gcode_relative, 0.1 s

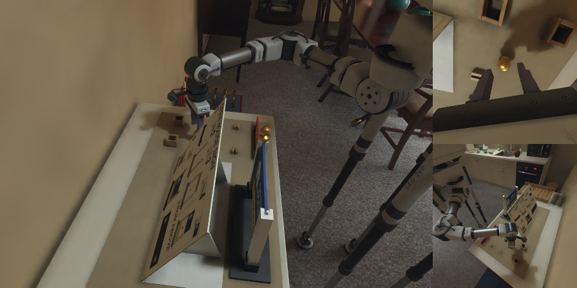R 763 -89 74, 0 0 -100, 50 -87 0, 46. Base. Camera 654 683 698, 3 -74 -67, -99 -9 5

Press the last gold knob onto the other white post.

G91 G1 X0.0 Y0.0 Z-7.6
